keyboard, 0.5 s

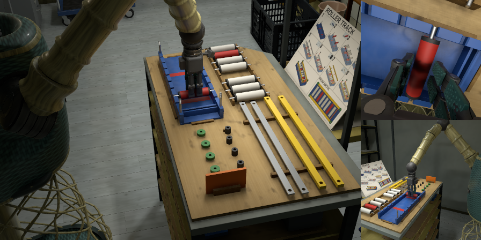R 4 918 1426, 0 100 0, 19 0 -98, 38. Base. Camera 989, -3 60 80, 100 5 0

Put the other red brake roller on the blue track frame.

> d21 r42 w48 z4
